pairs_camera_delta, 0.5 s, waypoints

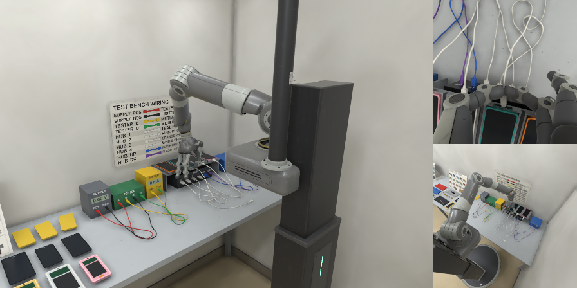R -119 131 1632, 20 95 25, -63 33 -70, 0, tips 0 -13 158, 30 94 176, 0 7 161, -30 102 174. Base. Camera 721, 1 -96 -30

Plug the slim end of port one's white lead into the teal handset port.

position x=-2 y=+0 z=+4 rotation rx=+0.2 ry=+0.0 rz=-0.1 thumb thumb_x=+0 thumb_y=+9 thumb_z=-5 index index_x=+0 index_y=+0 index_z=+0 middle middle_x=+0 middle_y=-15 middle_z=-9 ring ring_x=+0 ring_y=+6 ring_z=-4 | base forward=+0 left=+0 turn_left=+0.0
